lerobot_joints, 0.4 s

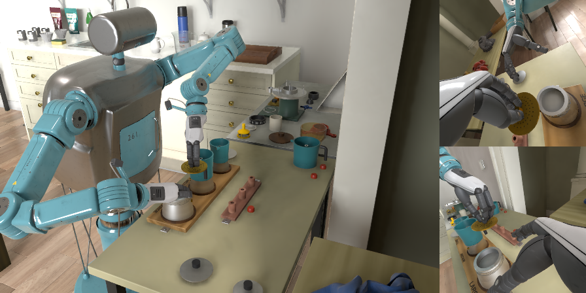R joints 15 58 2 117 112 -71 10, 396 -225 147, -41 68 -61, 86 51 0, 96, tips 15 -12 123, 24 105 125, 7 107 125. L joints 128 13 -107 115 79 -43 52, 411 -85 183, 0 0 -100, -50 87 0, 4, tips 16 -37 124, 23 -57 125, 7 -54 125. Torso joints 218. Base. Camera 937 -996 740, -39 81 -44, 90 43 -2
{"right_j1.pos": 15.4, "right_j2.pos": 58.1, "right_j3.pos": 2.1, "right_j4.pos": 116.5, "right_j5.pos": 111.8, "right_j6.pos": -71.3, "right_j7.pos": 10.1, "right_grip.pos": 100, "right_thumb_x.pos": 15.1, "right_thumb_y.pos": -12.3, "right_thumb_z.pos": 122.9, "right_index_x.pos": 23.6, "right_index_y.pos": 104.5, "right_index_z.pos": 124.7, "right_middle_x.pos": 6.5, "right_middle_y.pos": 106.5, "right_middle_z.pos": 125.4, "left_j1.pos": 128.3, "left_j2.pos": 12.7, "left_j3.pos": -106.6, "left_j4.pos": 114.9, "left_j5.pos": 79.5, "left_j6.pos": -43.4, "left_j7.pos": 52.4, "left_grip.pos": 4, "left_thumb_x.pos": 15.7, "left_thumb_y.pos": -37.0, "left_thumb_z.pos": 124.1, "left_index_x.pos": 23.4, "left_index_y.pos": -56.9, "left_index_z.pos": 124.8, "left_middle_x.pos": 6.6, "left_middle_y.pos": -54.5, "left_middle_z.pos": 124.8, "t1.pos": 217.8, "forward.pos": 0.0, "left.pos": 0.0, "turn_left.pos": 0.0}

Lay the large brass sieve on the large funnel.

{"right_j1.pos": 2.7, "right_j2.pos": 53.3, "right_j3.pos": 13.1, "right_j4.pos": 114.1, "right_j5.pos": 117.3, "right_j6.pos": -66.8, "right_j7.pos": 10.8, "right_grip.pos": 100, "right_thumb_x.pos": 14.9, "right_thumb_y.pos": -12.0, "right_thumb_z.pos": 123.5, "right_index_x.pos": 23.6, "right_index_y.pos": 106.0, "right_index_z.pos": 124.9, "right_middle_x.pos": 6.5, "right_middle_y.pos": 106.7, "right_middle_z.pos": 125.4, "left_j1.pos": 123.7, "left_j2.pos": 1.6, "left_j3.pos": -107.9, "left_j4.pos": 114.4, "left_j5.pos": 66.0, "left_j6.pos": -45.5, "left_j7.pos": 68.7, "left_grip.pos": 1, "left_thumb_x.pos": 15.9, "left_thumb_y.pos": -44.0, "left_thumb_z.pos": 122.1, "left_index_x.pos": 22.6, "left_index_y.pos": -53.1, "left_index_z.pos": 123.5, "left_middle_x.pos": 6.3, "left_middle_y.pos": -51.9, "left_middle_z.pos": 124.3, "t1.pos": 218.0, "forward.pos": 0.0, "left.pos": 0.0, "turn_left.pos": 0.0}
